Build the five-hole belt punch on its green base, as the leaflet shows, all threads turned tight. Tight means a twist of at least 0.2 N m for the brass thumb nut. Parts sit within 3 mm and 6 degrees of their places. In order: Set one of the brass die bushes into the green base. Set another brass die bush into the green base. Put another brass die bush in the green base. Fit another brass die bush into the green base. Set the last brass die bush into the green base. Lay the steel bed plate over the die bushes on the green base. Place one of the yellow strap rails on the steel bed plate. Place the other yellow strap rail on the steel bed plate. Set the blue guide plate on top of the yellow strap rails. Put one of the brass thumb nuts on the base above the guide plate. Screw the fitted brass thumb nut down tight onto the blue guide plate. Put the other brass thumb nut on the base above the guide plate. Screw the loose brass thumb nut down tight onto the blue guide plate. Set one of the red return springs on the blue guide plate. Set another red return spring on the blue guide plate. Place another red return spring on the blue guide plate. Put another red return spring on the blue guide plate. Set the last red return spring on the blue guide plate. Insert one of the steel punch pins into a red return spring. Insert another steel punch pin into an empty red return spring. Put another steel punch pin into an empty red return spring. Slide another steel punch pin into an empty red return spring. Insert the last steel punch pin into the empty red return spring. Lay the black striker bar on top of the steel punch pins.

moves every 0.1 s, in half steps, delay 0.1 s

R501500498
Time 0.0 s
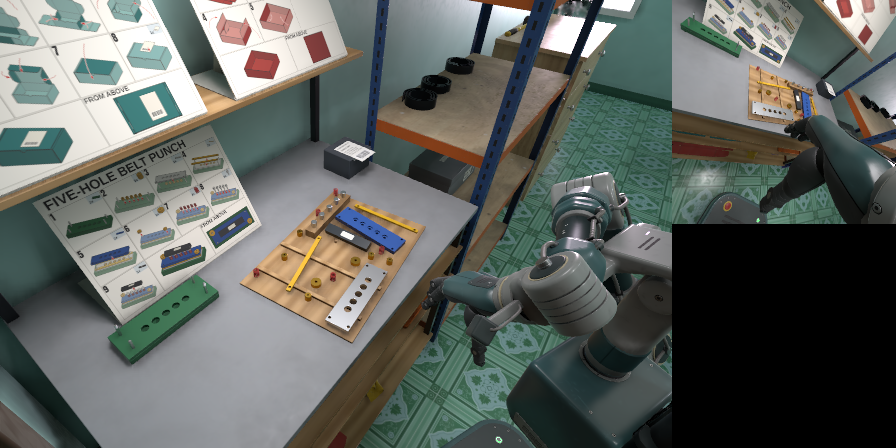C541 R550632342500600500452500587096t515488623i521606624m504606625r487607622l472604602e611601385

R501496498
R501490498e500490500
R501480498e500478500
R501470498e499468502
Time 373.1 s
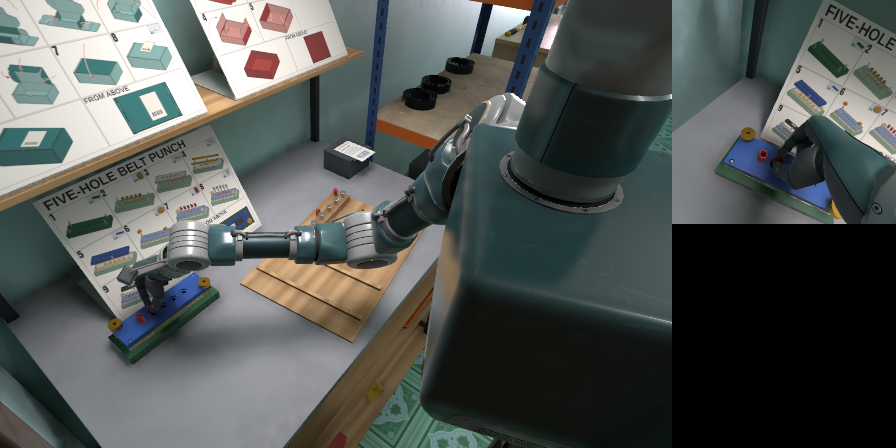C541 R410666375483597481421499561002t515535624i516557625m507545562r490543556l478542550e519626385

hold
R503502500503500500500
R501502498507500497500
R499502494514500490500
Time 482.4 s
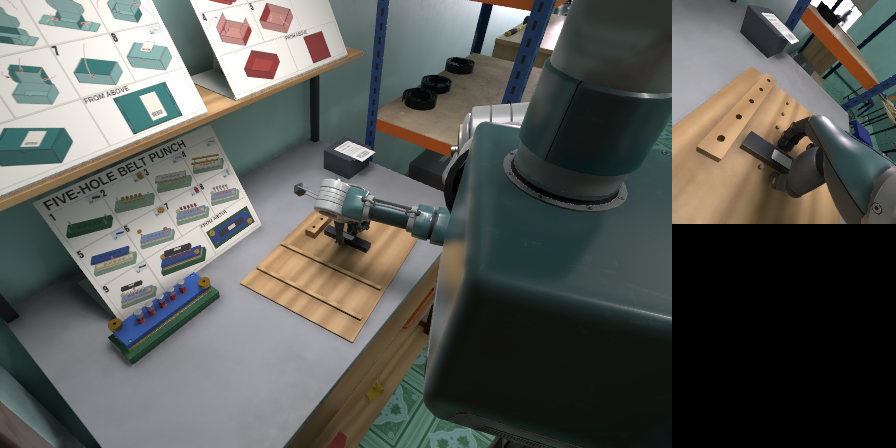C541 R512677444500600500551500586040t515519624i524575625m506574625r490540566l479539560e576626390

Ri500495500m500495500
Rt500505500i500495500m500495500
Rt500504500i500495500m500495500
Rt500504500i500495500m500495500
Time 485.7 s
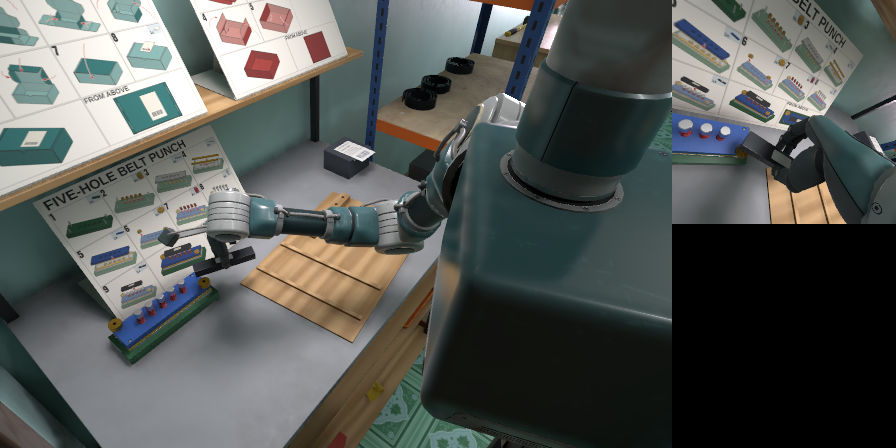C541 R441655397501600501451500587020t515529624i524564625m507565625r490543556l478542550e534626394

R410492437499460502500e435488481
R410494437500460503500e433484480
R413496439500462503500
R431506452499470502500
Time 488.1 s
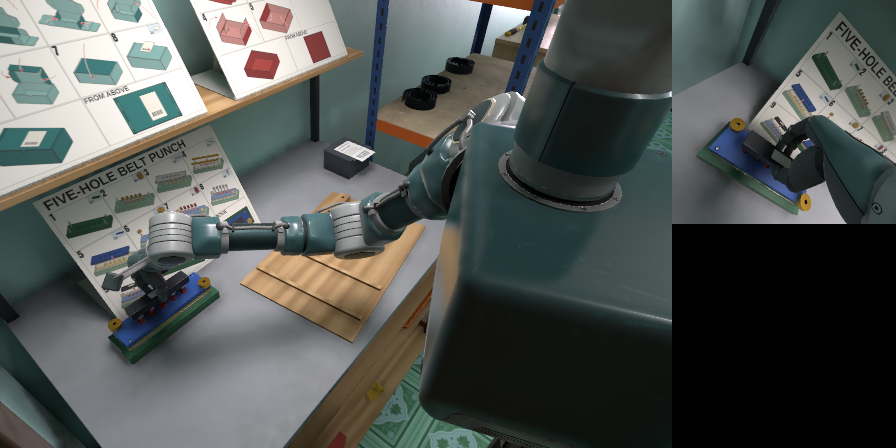C541 R413660379501600500418500557020t516529624i524564625m506564625r490543556l478542550e513622386

hold
R501500498t501517495i499492498m500492497
Rt501500500i500499500m500499500
Rt500499500i500501500m500501500
Rt500499500i500502500m500502500
Rt500499500i500502500m500502500
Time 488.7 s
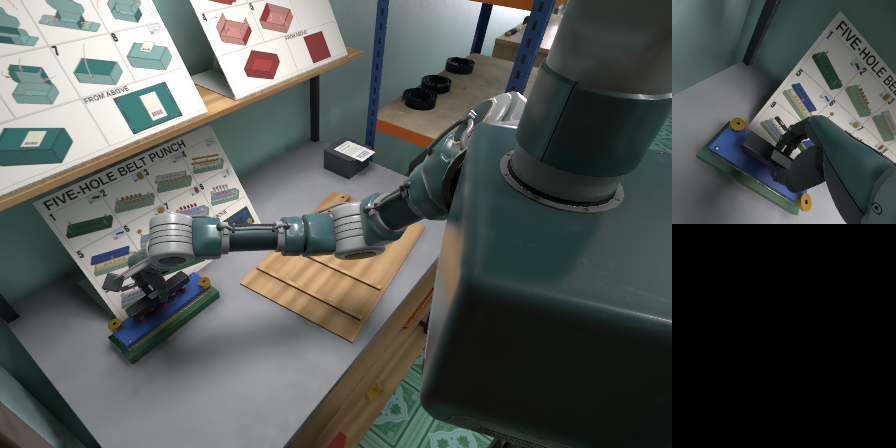C541 R413660379500600500418500557023t516527625i524566625m506565626r490543556l478542550e513622386

Rt500498500i500503500m500503500
Rt500494500i500505500m500505500r500498504l500498503
Rt499495500i500503500r500499503l500499503
Rt499497500r500498507l501498505
Rr500500504l501499503
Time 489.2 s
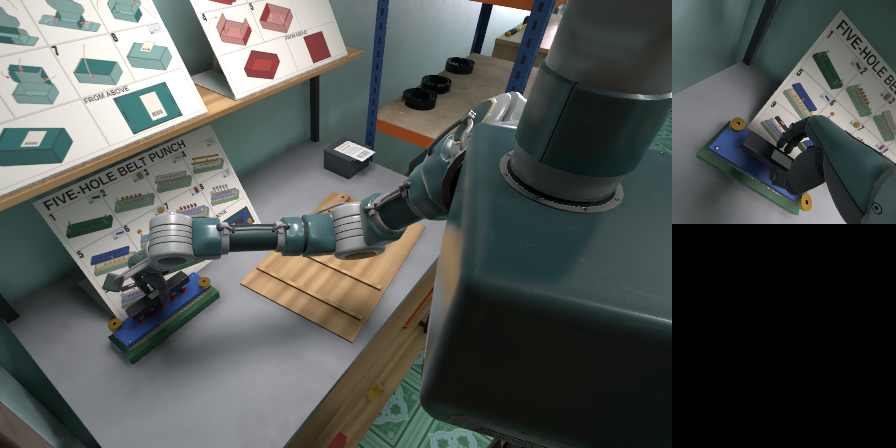C541 R413661379500600500418500557032t516523625i524570625m506570626r490542558l478541552e513622386

Rt500501500r500500504
Rr500500502l500500502
Rr500500502
Rl500500502
Rr500499501
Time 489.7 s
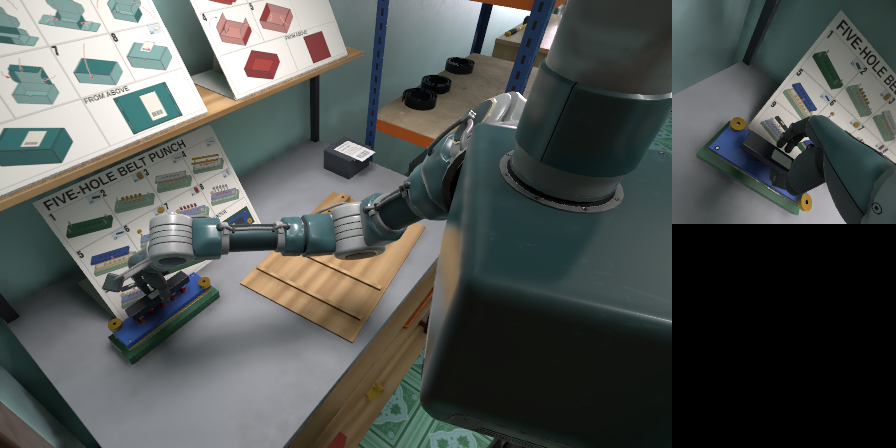C541 R413661379500600500418500557034t515522625i524571625m506572626r490541564l478540557e513622386

R504482498t500495500i499505500m500504500r500499501l501500502
R508454496t500490500i499511500m500510500r500499501
R527432492t500485500i500515500m500515500
R555426485t500486500i500513500m500513500
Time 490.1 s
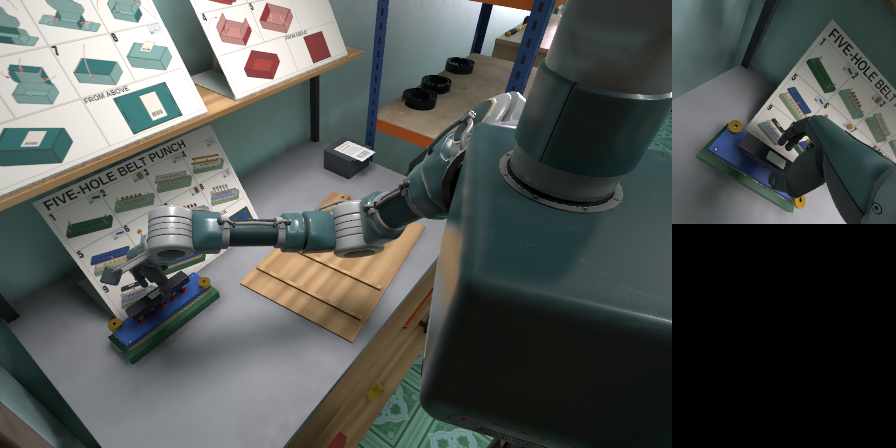C541 R414654378500600501418500558048t515516625i523579626m506579626r490540566l479540559e513622387

R580432480e537500531
R588436479
R583446480
R566456483
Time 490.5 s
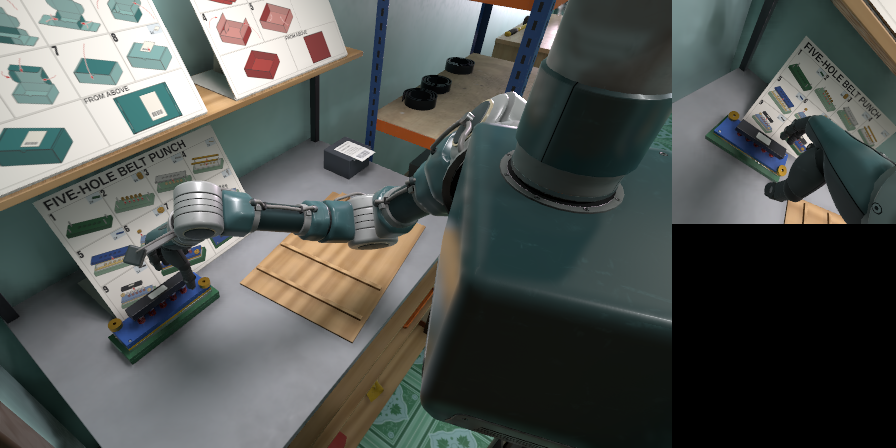C541 R430640375500600501418499557070t515504625i524589626m506589626r490540566l479540559e520622393

R545472488
R522488493
hold
hold
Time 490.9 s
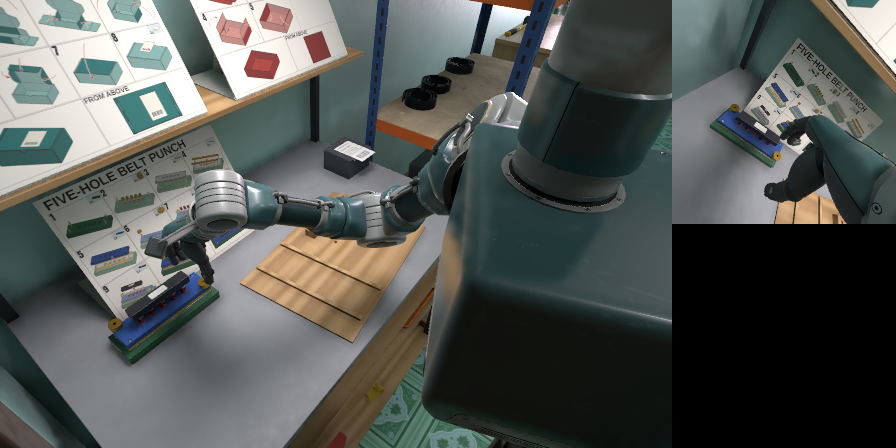C541 R438636373500600500418500557070t515504625i524589626m506589626r490540566l479540559e524622394

hold
hold
hold
hold
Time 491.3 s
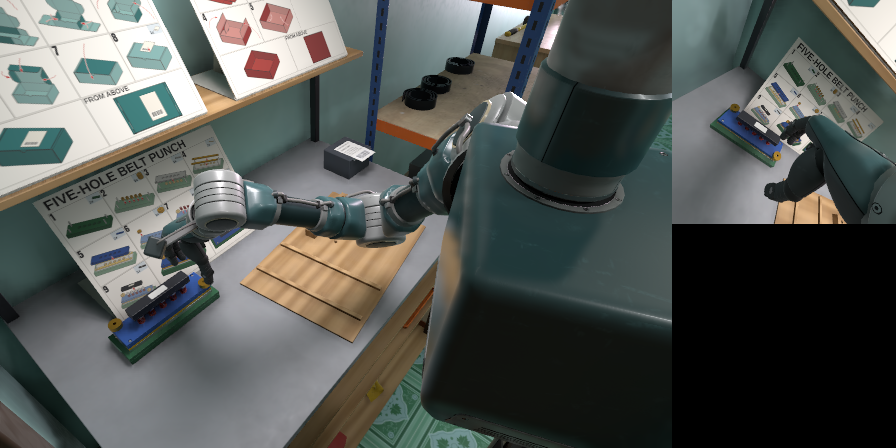C541 R438636373501600500418500557070t515504625i524589626m506589626r490540566l479540559e524622394

hold
hold
hold
hold
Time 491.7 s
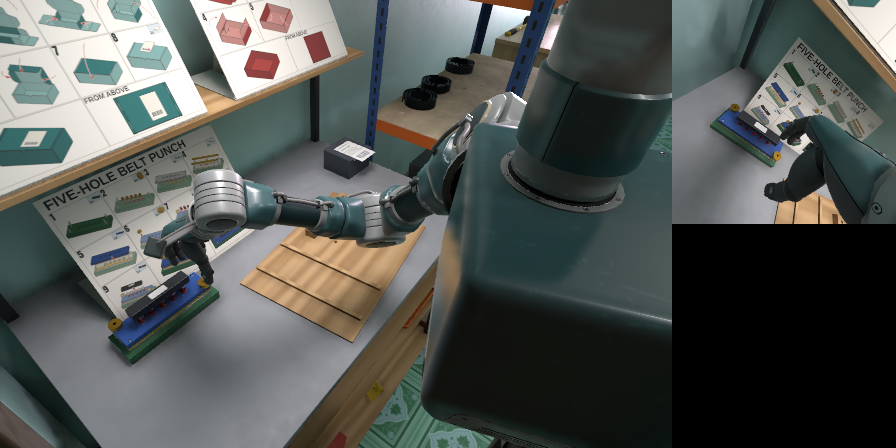C541 R438636373501600500418500557070t515504625i524589626m506589626r490540566l479540559e524622394

done
